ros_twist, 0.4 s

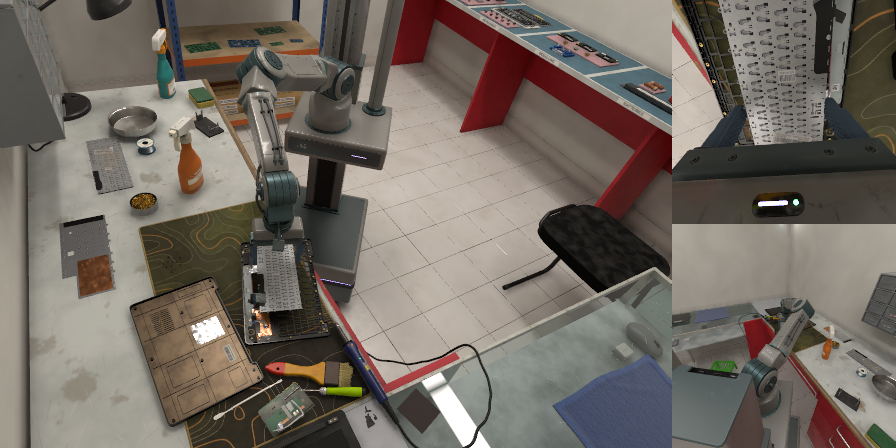R 702 -13 813, 0 -1 -100, 34 -94 1, 94. Base. Camera 1351 145 1615, -71 -3 -71, -16 98 12

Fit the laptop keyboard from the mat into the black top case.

twist: {linear: {x: 0.035, y: 0.074, z: -0.033}, angular: {x: 0.00, y: 0.00, z: 0.02}}
gripper: {position: 0.085}
cmd_vel: {linear: {x: 0.000, y: 0.000}, angular: {z: 0.000}}
